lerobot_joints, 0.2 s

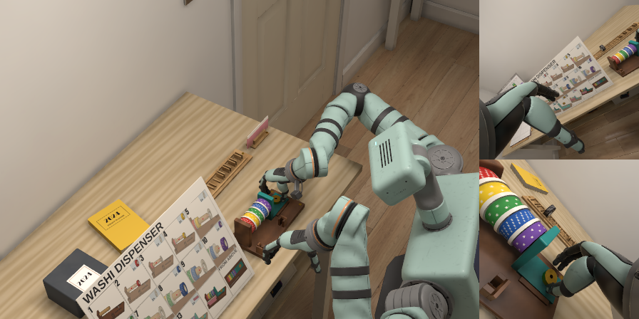R joints 111 61 -69 122 103 -122 140, 567 -114 38, 5 -1 -100, 97 -25 5, 31, tips 8 15 105, 20 59 105, 5 59 105. L joints 166 102 -77 114 165 -141 104, 403 298 317, 0 0 -100, -100 0 0, 81, tips 13 10 103, 18 -89 104, 3 -90 105. Torso joints 60. Base. Camera 183 1222 1533, 24 -67 -70, -95 -32 -1
{"right_j1.pos": 110.9, "right_j2.pos": 60.6, "right_j3.pos": -69.1, "right_j4.pos": 122.4, "right_j5.pos": 102.6, "right_j6.pos": -122.0, "right_j7.pos": 140.0, "right_grip.pos": 39, "right_thumb_x.pos": 7.8, "right_thumb_y.pos": 15.4, "right_thumb_z.pos": 104.6, "right_index_x.pos": 20.2, "right_index_y.pos": 59.3, "right_index_z.pos": 105.3, "right_middle_x.pos": 5.1, "right_middle_y.pos": 58.9, "right_middle_z.pos": 104.9, "left_j1.pos": 166.3, "left_j2.pos": 102.3, "left_j3.pos": -77.1, "left_j4.pos": 114.1, "left_j5.pos": 164.9, "left_j6.pos": -140.9, "left_j7.pos": 104.4, "left_grip.pos": 100, "left_thumb_x.pos": 12.7, "left_thumb_y.pos": 10.4, "left_thumb_z.pos": 103.3, "left_index_x.pos": 17.8, "left_index_y.pos": -89.1, "left_index_z.pos": 104.3, "left_middle_x.pos": 3.4, "left_middle_y.pos": -89.6, "left_middle_z.pos": 105.2, "t1.pos": 59.7, "forward.pos": 0.0, "left.pos": 0.0, "turn_left.pos": 0.0}

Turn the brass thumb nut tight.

{"right_j1.pos": 113.4, "right_j2.pos": 56.2, "right_j3.pos": -71.1, "right_j4.pos": 120.2, "right_j5.pos": 103.5, "right_j6.pos": -123.4, "right_j7.pos": 143.5, "right_grip.pos": 34, "right_thumb_x.pos": 13.3, "right_thumb_y.pos": 19.7, "right_thumb_z.pos": 104.5, "right_index_x.pos": 19.5, "right_index_y.pos": 58.6, "right_index_z.pos": 104.9, "right_middle_x.pos": 5.2, "right_middle_y.pos": 59.4, "right_middle_z.pos": 105.4, "left_j1.pos": 166.3, "left_j2.pos": 102.3, "left_j3.pos": -77.2, "left_j4.pos": 114.0, "left_j5.pos": 164.8, "left_j6.pos": -140.8, "left_j7.pos": 104.4, "left_grip.pos": 100, "left_thumb_x.pos": 12.7, "left_thumb_y.pos": 10.4, "left_thumb_z.pos": 103.3, "left_index_x.pos": 17.8, "left_index_y.pos": -89.1, "left_index_z.pos": 104.3, "left_middle_x.pos": 3.4, "left_middle_y.pos": -89.5, "left_middle_z.pos": 105.2, "t1.pos": 59.6, "forward.pos": -0.1, "left.pos": 0.0, "turn_left.pos": 0.0}
